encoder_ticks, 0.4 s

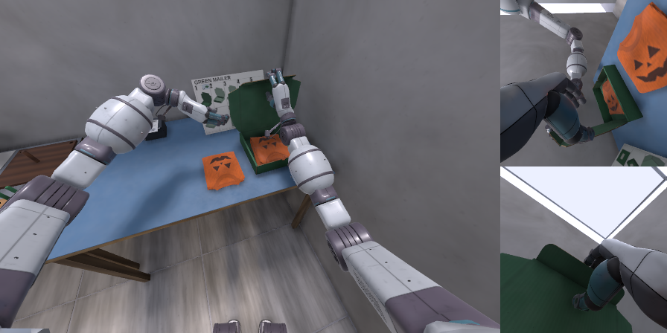R joints 52 13 -21 81 21 21 0, 940 -84 1118, 95 32 0, 0 1 100, 65, tips 21 15 153, 30 100 154, 6 101 154. L joints 73 39 -41 79 115 -72 -138, 828 141 1037, 61 -62 -49, 72 69 2, 61, tips 22 -17 153, 30 -99 154, 6 -99 154. Torso joints 494. Base. Head 0 50. Camera 183 0 1456, 64 0 -77, 0 -100 0
2637,2192,1810,2971,2288,2285,2052,65,21,15,153,30,100,154,6,101,154,2873,2493,1580,2952,3360,1226,479,61,22,-17,153,30,-99,154,6,-99,154,494,0,0,2048,2049,2618

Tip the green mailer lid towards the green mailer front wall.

2627,2195,1820,3002,2293,2237,2048,47,21,26,153,30,90,154,6,90,154,2873,2493,1580,2952,3360,1227,479,62,22,-17,153,30,-99,155,6,-99,154,494,0,0,2048,2049,2618
